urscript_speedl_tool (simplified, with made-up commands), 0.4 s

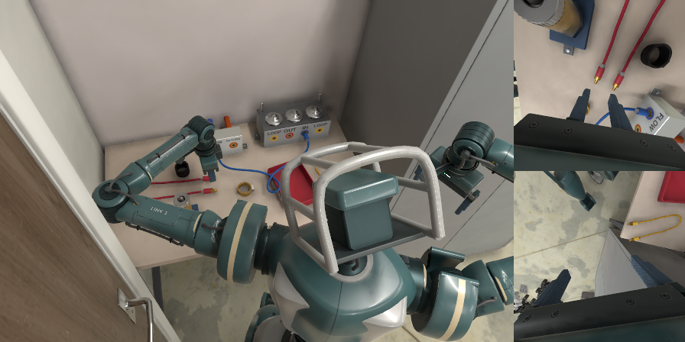R 444 790 519, 7 99 7, -64 -1 77, 110. L -140 1009 734, 5 100 1, -28 0 96, 34. Base. Camera 1107, 1 81 59, 100 -1 0

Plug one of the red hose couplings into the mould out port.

right: speedl(in_tool([0.000, 0.000, 0.000, 0.00, 0.00, 0.00]), a=5)
right: rq_move(0)
left: speedl(in_tool([0.052, -0.012, 0.049, 0.01, 0.00, 0.26]), a=5)
left: rq_move(177)
set_base([0.000, 0.000, 0.000])
